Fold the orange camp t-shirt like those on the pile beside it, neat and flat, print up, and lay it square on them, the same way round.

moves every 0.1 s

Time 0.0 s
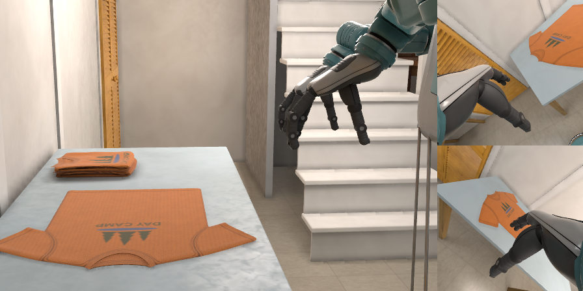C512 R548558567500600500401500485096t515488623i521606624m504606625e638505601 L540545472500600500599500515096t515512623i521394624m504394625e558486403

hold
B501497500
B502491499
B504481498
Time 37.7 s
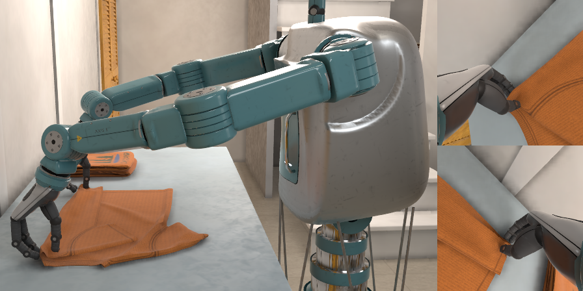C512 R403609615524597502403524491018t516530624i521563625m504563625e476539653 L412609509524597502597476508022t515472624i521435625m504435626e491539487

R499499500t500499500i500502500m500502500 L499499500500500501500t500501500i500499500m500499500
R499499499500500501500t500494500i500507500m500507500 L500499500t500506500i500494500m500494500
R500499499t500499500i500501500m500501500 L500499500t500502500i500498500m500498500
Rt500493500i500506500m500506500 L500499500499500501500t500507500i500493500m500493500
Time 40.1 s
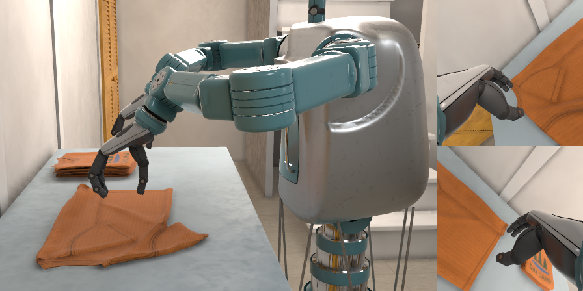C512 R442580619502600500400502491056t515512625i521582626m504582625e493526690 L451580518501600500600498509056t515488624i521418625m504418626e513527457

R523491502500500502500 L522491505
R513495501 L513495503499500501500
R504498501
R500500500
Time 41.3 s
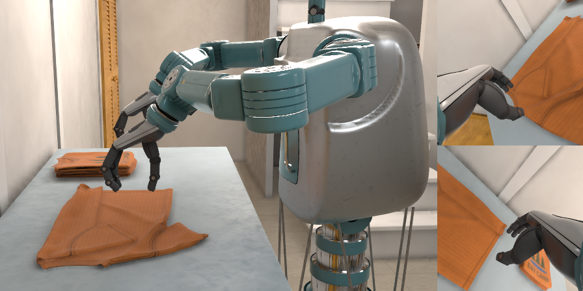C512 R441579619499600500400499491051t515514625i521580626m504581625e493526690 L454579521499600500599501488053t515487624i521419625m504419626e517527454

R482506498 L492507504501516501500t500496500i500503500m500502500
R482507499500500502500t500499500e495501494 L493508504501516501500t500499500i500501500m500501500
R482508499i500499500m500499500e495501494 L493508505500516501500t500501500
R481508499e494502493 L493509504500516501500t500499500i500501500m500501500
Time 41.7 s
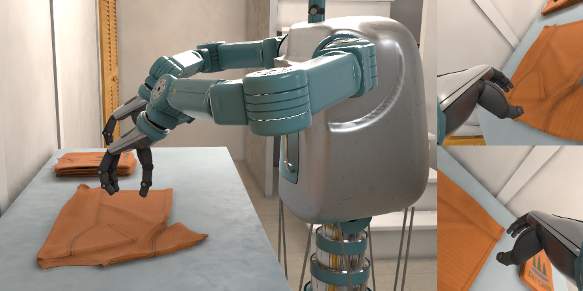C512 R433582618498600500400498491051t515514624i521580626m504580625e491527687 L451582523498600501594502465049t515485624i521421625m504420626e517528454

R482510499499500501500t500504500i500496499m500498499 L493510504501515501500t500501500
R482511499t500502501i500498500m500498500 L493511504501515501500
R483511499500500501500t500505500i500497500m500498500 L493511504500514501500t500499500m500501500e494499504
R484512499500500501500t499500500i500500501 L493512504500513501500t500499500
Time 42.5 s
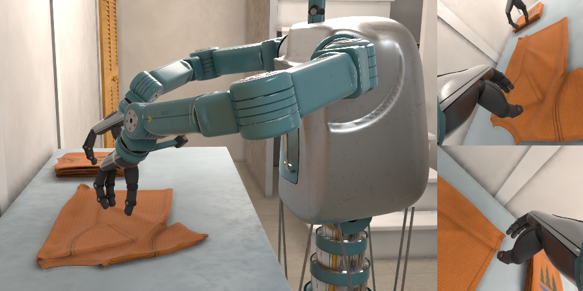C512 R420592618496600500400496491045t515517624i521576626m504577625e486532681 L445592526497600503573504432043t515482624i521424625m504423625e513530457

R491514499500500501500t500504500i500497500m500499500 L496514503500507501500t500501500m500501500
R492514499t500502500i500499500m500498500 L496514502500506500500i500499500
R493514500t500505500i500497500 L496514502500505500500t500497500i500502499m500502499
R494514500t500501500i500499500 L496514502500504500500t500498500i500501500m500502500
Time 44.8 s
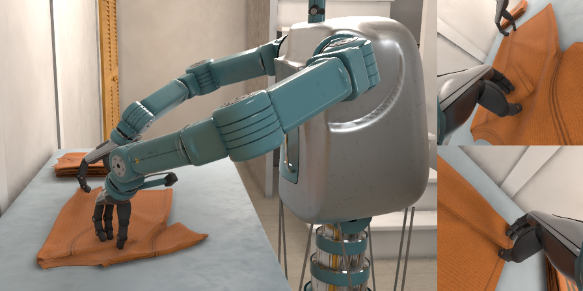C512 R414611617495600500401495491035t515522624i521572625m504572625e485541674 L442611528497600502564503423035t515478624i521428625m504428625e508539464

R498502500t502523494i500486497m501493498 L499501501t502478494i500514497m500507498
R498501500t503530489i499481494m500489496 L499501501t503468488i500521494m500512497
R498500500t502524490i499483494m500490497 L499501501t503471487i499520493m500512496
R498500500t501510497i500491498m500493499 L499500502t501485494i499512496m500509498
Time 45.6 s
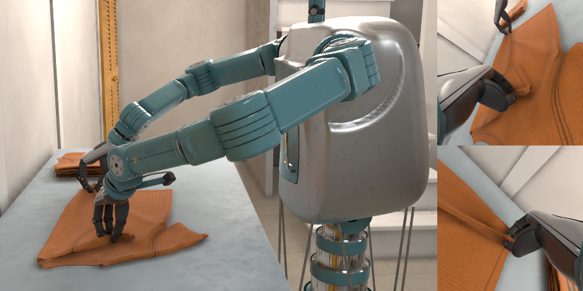C512 R413611617495600500401495491000t517544620i521559624m504559623e484541673 L441611529498600502564502423000t517456620i520441624m504440623e507539465

R498500500t499501500 L498500502m500503500
R498501499t499499501i500497500m500500501 L498501502t500498500i500506499m500502500
R498501499t500504499i500494498m500499500 Lt500494498i499507497m500504499
R498501500t500506498i500493498m500498500 L499501501t500495499i499506498m500503500
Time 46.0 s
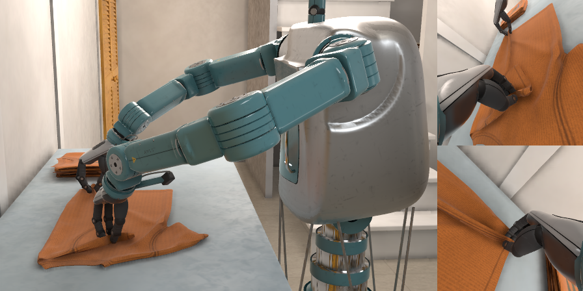C512 R412611617495600500401495491000t516542622i521557624m504557623e484541673 L441611530498600502564502423000t516457621i521443624m504442624e506539465

R498500500t501514495i499489496m500496499 L499501501t501488496i500510496m501505499
R498500500t502516493i499487495m500496498 L498501502t502485494i500513495m501506498
R498501500t503526487i499480491m500492497 L498501502t503476488i499519492m501509496
R497501500 Lt502477488
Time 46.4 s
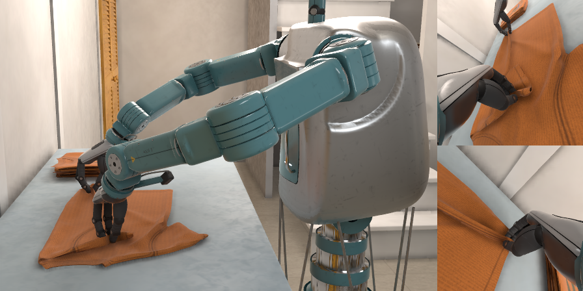C512 R411611617495600500401495491000t515543622i519557624m504555623e484541672 L440611531498600502564502423000t517456622i521442625m505443624e506539466

Rt505530482i500476488m501491496 L499501501t504471483i499524489m500511495
R498500500t507532481i503474487m501490495 L498501502t505469481i500526487m500511494
R498501500 Lt505468481
Rt505532481 Li500527487m501510495
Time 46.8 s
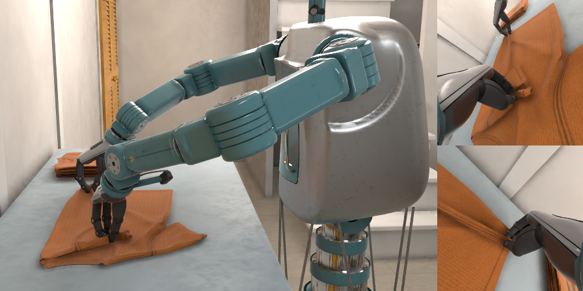C512 R410611617495600500401495491000t515544622i521557625m504554623e483541672 L439611531498600502564502423000t517456621i521442625m504447622e505539467

Rt505532481i498474487
Lt504468480i498528486m501509496
Rt506532481i498474487m501490495
Rt506533480m501489495 Lt504467480m500509496
hold
Lm501510495
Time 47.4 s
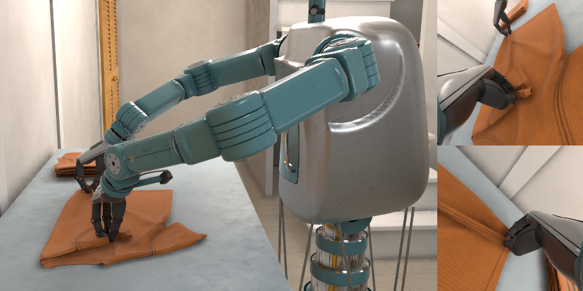C512 R410611617495600500401495491000t515544622i521555625m503554623e483542672 L439611531498600502564503423000t517455622i521443625m504449623e505539467

Ri498474486 Lt504467480i498529486
L500501500i498529485
R498499500 L498498500
R497496500 L495494500t504466479e497494501
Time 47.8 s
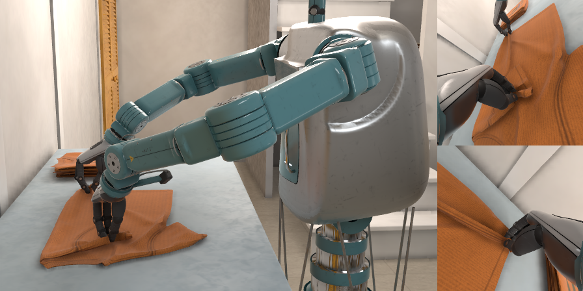C512 R410611617495600500401495491000t514544622i521555625m503554623e483541672 L439611531498600502564502423000t517456622i521443626m506449623e505539467

R496494499 L491490500
R495493499 L489488499
R494492499 L489486499
R494491500 L489485499m499510495
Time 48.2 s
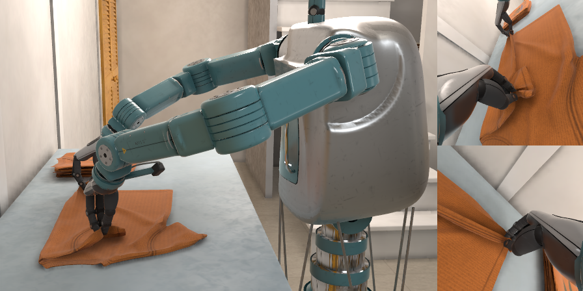C512 R408608617495600500401495491000t514544622i521555625m503554623e482540671 L435606531498600502564502423000t517455622i521443626m506449623e503537468

R495491499 L488485499
R495491499 L488485499
R495492499 L488486499
R495493500 L489487499
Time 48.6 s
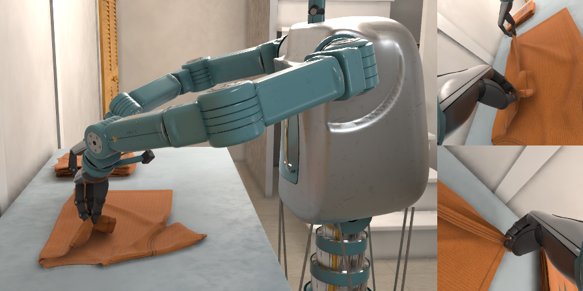C512 R406605616495600500401495491000t514544622i521555625m503554623e482539670 L430600531498600502564502423000t517455622i521443626m504449623e501535469

R495494500 L491489499
R496494500e498494499 L493491500
L496495500
L498498500
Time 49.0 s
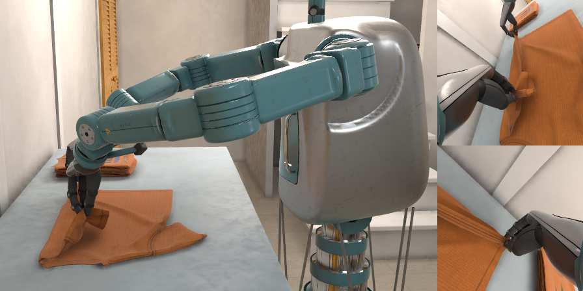C512 R404602616495600500401495491000t514544622i521555625m503554623e481537670 L427596531498600502564502423000t517455622i521443626m504449623e500534471

hold
hold
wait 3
R498497500 L496495499
R496494500 L491489499
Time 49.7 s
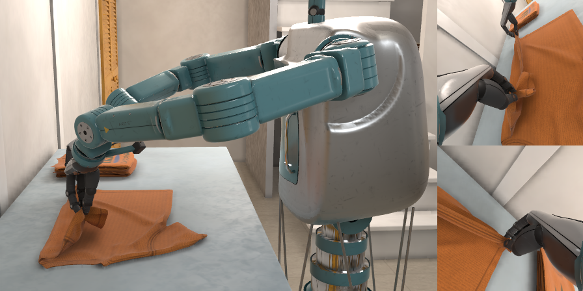C512 R404602616495600500401495491000t514544622i521555625m503554623e481537670 L426595530498600502564502423000t517455622i521443626m504449623e499533471

R494492499 L487485499
R493492499 L486484499
R492491499 L484482498
R492490499 L482482498
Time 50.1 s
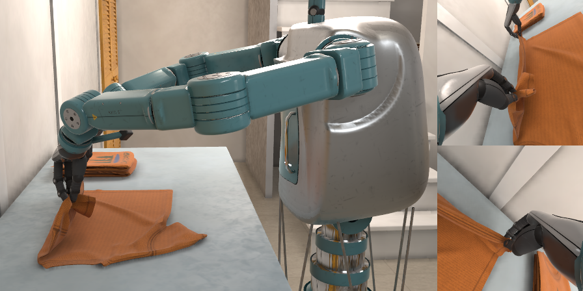C512 R401598616495600500401495491000t514544622i521555625m503554623e480535668 L420588530498600502564502423000t517455622i521443626m504449623e497531474

R491491499 L480483498e489491514
R491491499500500501500 L479484498
R490492500 L478485497501500501500
R490493499500500502500 L478487497501500502500
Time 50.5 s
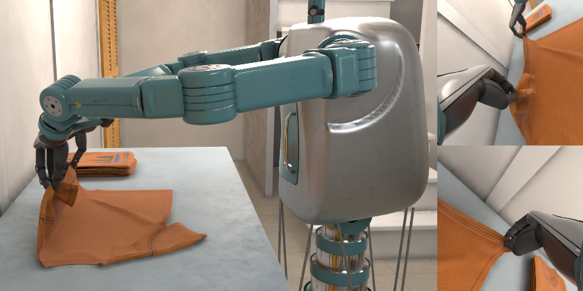C512 R397594616494600500401494491000t514544622i521555625m503554623e478534666 L411581529498600503564504423000t517455622i521443626m504449623e492529481

R491494499499500503500 L478489497502500503500
R492494499499500504500 L479490498504500504500
R492495500500500505500 L481492497505499504500
R493496499500500506500 L482494497505499504500
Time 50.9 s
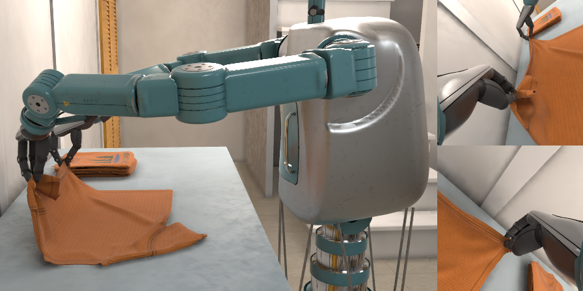C512 R393592615488599499401488491000t514544622i521555625m503554623e478534665 L402577528493599509564511424000t517455622i521443626m504449623e488529488

R494498499499500506500 L483495497504500504500
R495498500499500505500 L486497498504500504500
hold
R499500500
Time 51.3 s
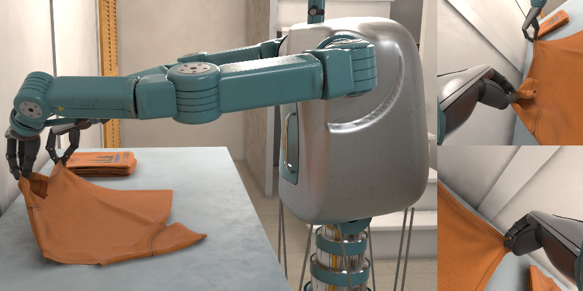C512 R391591615483598498402483491000t514544622i521555625m503554623e478535666 L397576527489599513563517425000t517455622i521443626m504449623e486530494

hold
hold
L499500500
hold
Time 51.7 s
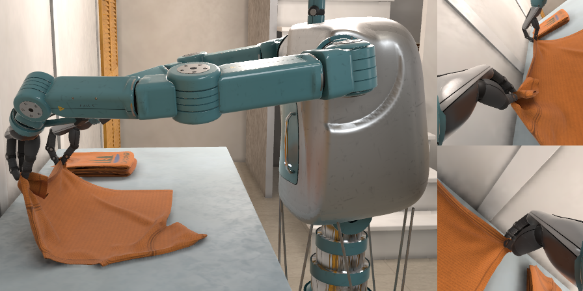C512 R391592615483598498402483491000t514544622i521555625m503554623e478535665 L397576527489599513564517425000t517455622i521443626m504449623e486530494

hold
hold
hold
R500502500500500499500 L503503500499500499500
R500504500501500497500 L505506501497500498500
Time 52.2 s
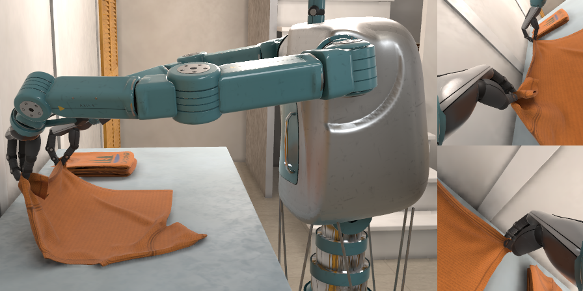C512 R391592615484599498402484491000t514544622i521555625m503554623e478535665 L398577527490599512564516424000t517455622i521443626m504449623e486530494

R501505500501500496500 L507509501496500497500
R501505500500500495500e498496494 L507510502496500496500
R502507500500500495500 L509511502495500496500
R502507500500500495500 L510512502495500496500
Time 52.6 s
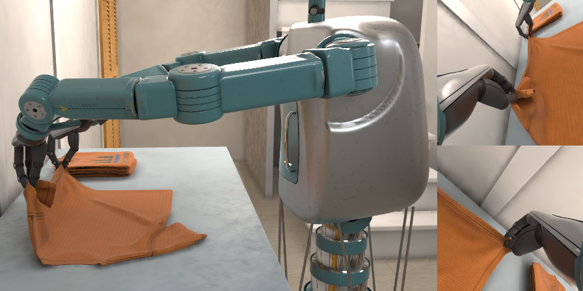C512 R392595615491600499401491491000t514544622i521555625m503554623e477534663 L401581528495600505564507424000t517455622i521443626m504449623e487530493

R503509500501500496500 L512514501496500496500
R503508500501500497500 L512515502
R505509500 L514515502499500499500
R505509501 L515516502e507503483
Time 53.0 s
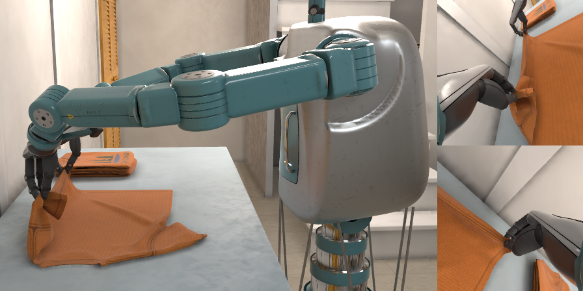C512 R394598615494600500401494491000t514544622i521555625m503554623e477535662 L407588528498600502564503424000t517455622i521443626m504449623e489532488

R506510501 L516516502e507503483
R507510501 L516516501
R508510501 L517517501
R509509501 L517517502
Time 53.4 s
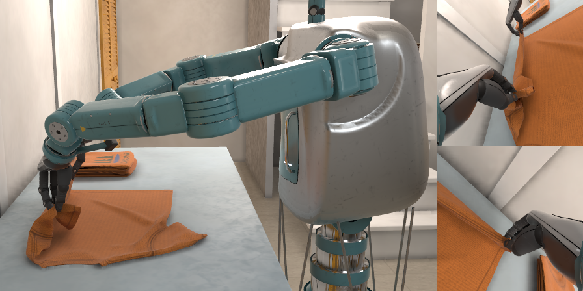C512 R397602616494600500401494491000t514544622i521555625m503554623e478537664 L414595529498600502565503424000t517456622i521443626m504449623e493534481

R509509501 L517517502
R509509501 L516517501
R508509501 L516517501500501499500
R508509501 L515516502
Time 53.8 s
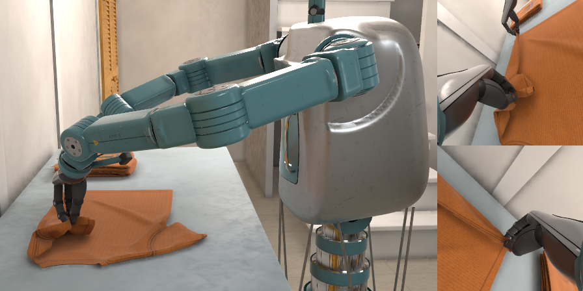C512 R401606616494600500401494491000t514544622i521555625m503554623e480539666 L421602530498600502564503423000t517456622i521443626m504449623e496537477

R508507501 L514515501
R508506501 L513514501
R507506500 L512513501
R506506501500500499500 L511512501
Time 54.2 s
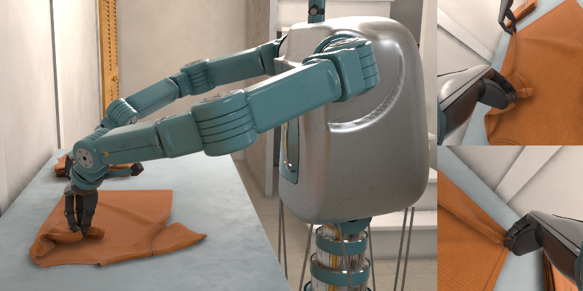C512 R404609616494600500401494491000t514544622i521555625m503554623e481540668 L426607530498600502564503423000t517456622i521443626m504449623e499539474

R506505501 L510511501i498529485
R505504500 L508508501
L505505501
L502502500
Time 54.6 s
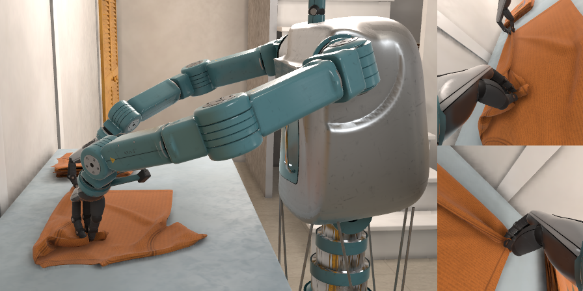C512 R405610616495600500401495491000t514544622i521555625m503554623e482541669 L429610531498600502564503423000t517456622i522443626m504449623e500541473

R500500500 Lt504465479
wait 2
Li497530484
L500499500500500501500
L501497499502500502500
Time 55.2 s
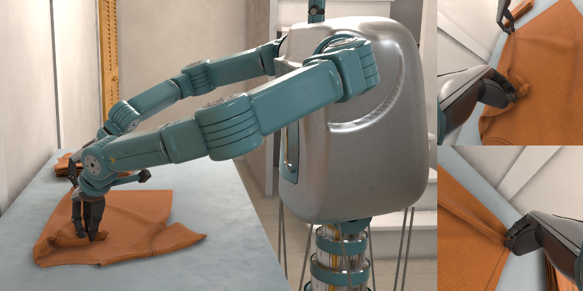C512 R405610616495600500401495491000t514544622i521555625m503554623e482541669 L429610530498600502564503423000t517455622i522442626m504449623e500541472

L503495497505500504500e508498490
L504494496506500505500
L504492496507499506500
L505492496508500507500
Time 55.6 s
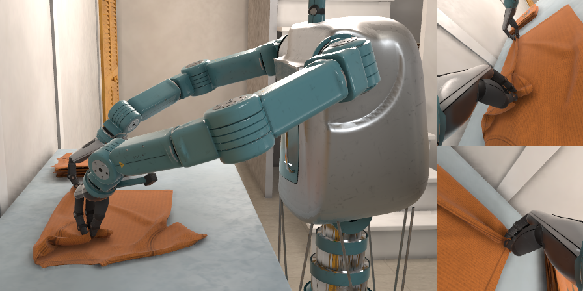C512 R405610616495600500401495491000t514544622i521555625m503554623e482541669 L430607529490599512564515424000t517455622i522442626m504449623e504541468

L505491496509500507500
L505491496509500507500
L504491496509500508500
L504492496509500507500
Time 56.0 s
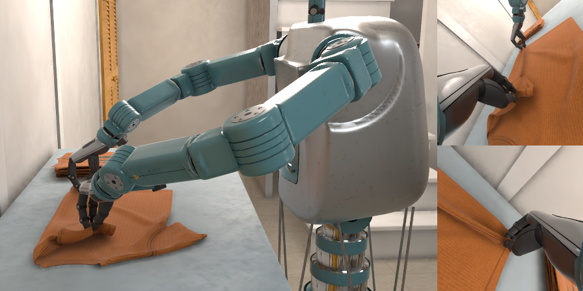C512 R405610616495600500401495491000t514544622i521555625m503554623e482541669 L432603528479595524561532427000t517455622i522442626m504449623e512544462

L504493496508500506500
L504494497506500505500
L503495498505500504500
L501497499503500503500
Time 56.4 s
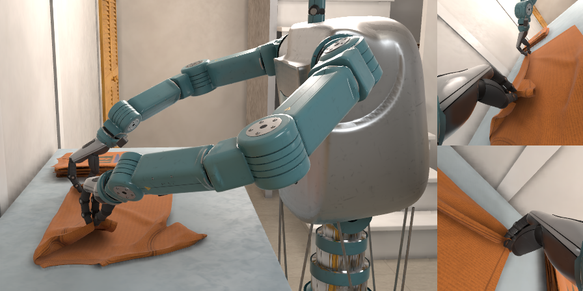C512 R405610616495600500401495491000t514544622i521555625m503554623e482541669 L433601527473591532559542431000t517455622i522442626m504449623e517548460

hold
hold
hold
L499504500
R501500500 L498507500
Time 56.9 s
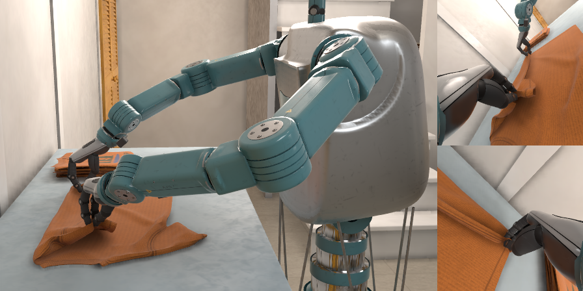C512 R405610616495600500401495491000t514544622i521555625m503554623e482541669 L432602527472591532558542431000t517455622i522442626m504449623e518549460

L497510501
L497510501
R501500500 L497510501
Rt506533481i498474487 L497508500t504467479
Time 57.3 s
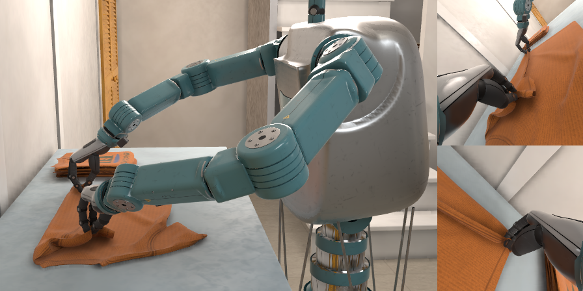C512 R406610616495600500401495491000t514544622i521555625m503554623e482541669 L431606527473591532558542431000t517455622i522442626m504449623e517552462

R502500500t505525488i498480491m501492497 Lt502475487i497523489m501506497
R503500501t502506498i499493497m501500500 L500501499t499494497i498511496m500499500
R503500501t501491502i499504500m501506501e500497503 L501500498t498511502i498498499m500491502
R502500501i498503500m501504501e500496502 Lt497509502i498500499m499494502
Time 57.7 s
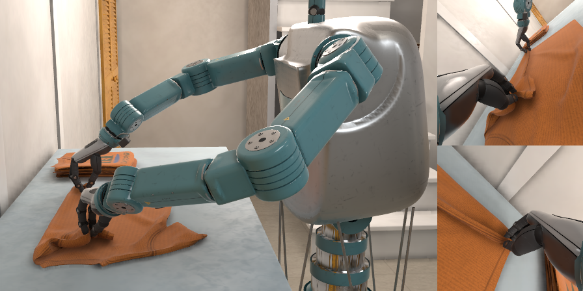C512 R407610617495600500401495491001t515541623i521557625m504557624e482541670 L431606527472591532558542431001t516459623i521443625m504444625e517553462

R502499500t501485502i499508500m500509501 L501500499t497516502i499494499m500488501
R503499500t500493501i500504501m500503501 L502499499t499507501i500497500m500496500
R503500500t500492500i500508500m500507500 Lt500508500i500493500m500493500
R503500500t500498500i500503500m500502500 L501499499t500502500i500497500m500498500
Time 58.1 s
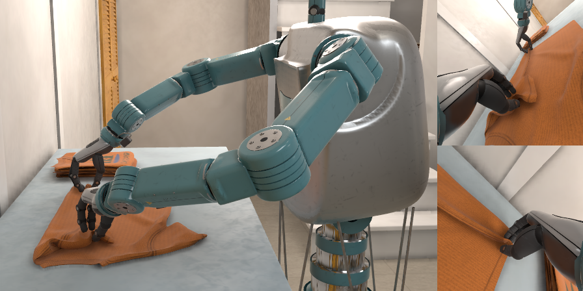C512 R408610617495600500401495491019t515530624i521564625m504564625e482540670 L432606526472591532558542431019t515470624i521437625m504436625e518553462

R503500500t500494500i500507500m500507500 L501500499t500506500i500493500m500493500
R503499501t500498500i500502500m500502500 L501499499t500502500i500498500m500498500
R503499501t500493500i500507500m500507500 L501499499t500507500i500493500m500493500
R502499500t500498500i500502500m500502500 L501499498t500502500i500498500m500498500
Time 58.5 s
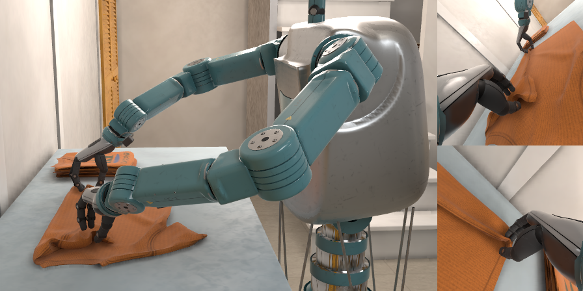C512 R409610617495600500401495491030t515525624i521570625m504569625e483540671 L432606526472591532558542431029t515475624i521431625m504430625e518553461

R502500500t500493500i500507500m500507500 L501500498t500507500i500493500m500493500
R503499500t500498500i500502500m500502500 L502499498t500502500i500498500m500498500
R503493501t500494500i500505500m500505500 L503493499498498498500t500507500i500493500m500493500
R503486501t500497500i500502500m500502500 L504488499496495496500t500502500i500498500m500499500
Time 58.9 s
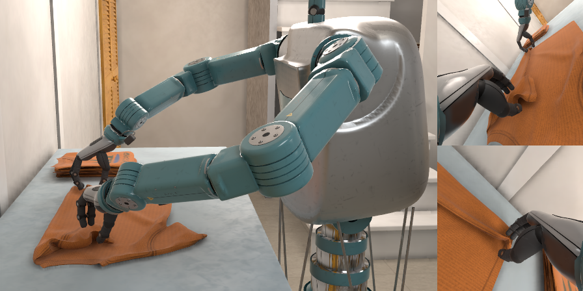C512 R410608617495600500401495491039t515520624i521574625m504574625e483540673 L433604525473592530560540431040t515480624i521425625m504425625e519551460

R504483500t500496500i500503500m500503500 L504484499496494496500t500506500i500494500m500495500e492465490
R504483500m500502500 L504484498496494496500t500502500i500498500m500499500
R503482500t500498500i500502500m500502500 L505484498496494495500t501505500i500496500m500496500
R504482501t500498500m500502500 L505484499496494495500t501502500i500499500m500498500
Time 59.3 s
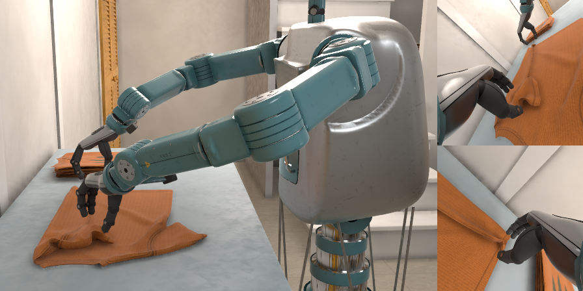C512 R412600617495600500401495491044t515517624i521577625m504577625e484536675 L435597524477595522568532434048t515484624i521422625m504422625e516537457

R504483500 L505484499496494495500t500503500i500497500m500497500
R505483501i500501500 L505485499496494495500t500502500
R510486501m500501500 L508487501497492496500
R517489501t500499500i500501500e505490511 L512490503498491496500
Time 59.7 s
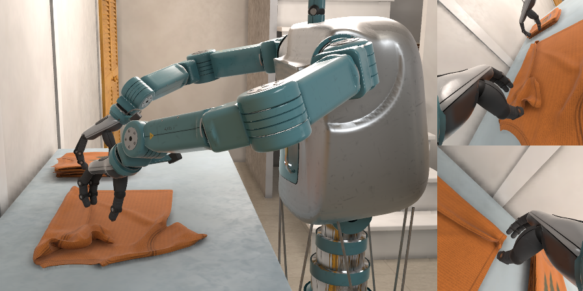C512 R415594617495600500401495491047t515516624i521578625m504578625e485534678 L438592524481597515577524440052t515486624i521420625m504420625e517533455

R523489502500501499500i500501500e507491513 L516491503498488495500
R527487502t500499500i500501500m500501500 L519489503498486494500
R530486503500500498500 L521487504498484494500
R533485503t500499500i500501500m500501500 L522487505498484493500
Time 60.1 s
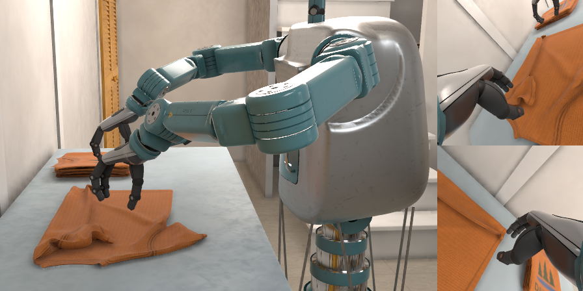C512 R427588618496600500400496491048t515515624i521578625m504579625e488530684 L447587525486599509589516457052t515487624i521419625m504420625e519533454

R534485503500500498500 L523487505497483493500
R533485503500500498500t500499500i500501500m500501500 L523486504497483493500
R531485503500500498500e509490512 L522487504497484493500e491492504
R529486503501500498500t500499500i500501500m500501500 L520488504497485493500
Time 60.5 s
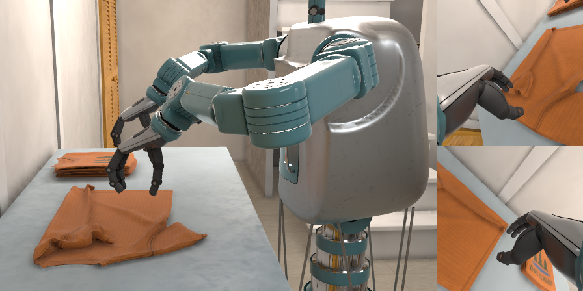C512 R441582620498600499400498492050t515514624i521579625m504580625e493528690 L456582526495600502598506479052t515487624i521419625m504420625e518532454

R525489502501500498500 L517490503498487494500
R520491502500500498500 L514492502498490496500
R512494501 L508496502499494497500
L502498501499498499500
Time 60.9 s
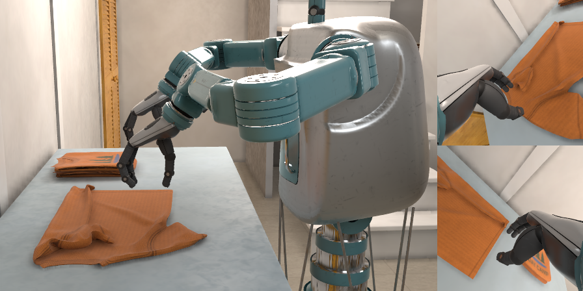C512 R448579620500600500400500491051t515514624i521580625m504580625e496526693 L461579527500600500600500492052t515487624i521419625m504420625e514530456

hold
hold
hold
R490501499t501503500i500499500m500499500 L489501499500498500500t500497500i500501500m500501500
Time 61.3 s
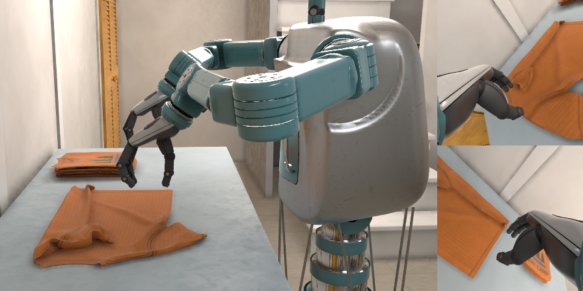C512 R448579620500600500400500491051t515514624i521580625m504580625e496525693 L461579527500600500600500492052t515487624i521419625m504420625e514530457

R480501498t501508500i500495500m500497500 L478501498500496500500t500492499i500505500m500503499
R473502497t500502500i500499500m500499500 L470501497500494499500t500499500i500501500m500501500
R471502497500500499500t501510499i500493499m500496499 L466502496500493500500t501490499i500507500m500504500
R468503497t499500500i500498500m500498500 L464503495500493500500t500500501i500502500m500501500
